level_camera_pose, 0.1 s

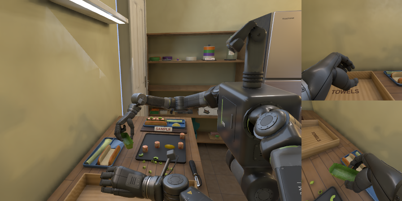R -135 434 886, 14 92 -35, -93 0 -36, 35, tips 15 20 124, 24 70 126, 6 71 126, -10 42 61, -22 40 55. L -126 401 525, -55 57 61, 80 58 18, 29, tips 15 -25 125, 21 -69 126, 4 -69 125, -12 -70 121, -27 -72 109. Base. Camera 1404, 0 26 97, 100 2 0
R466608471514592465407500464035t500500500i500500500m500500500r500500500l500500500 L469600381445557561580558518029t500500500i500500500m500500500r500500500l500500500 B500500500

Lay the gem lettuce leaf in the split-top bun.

R458608470508592463402500481021t500505499i500498500m500497499 L469600381445557561580558517029r500501500
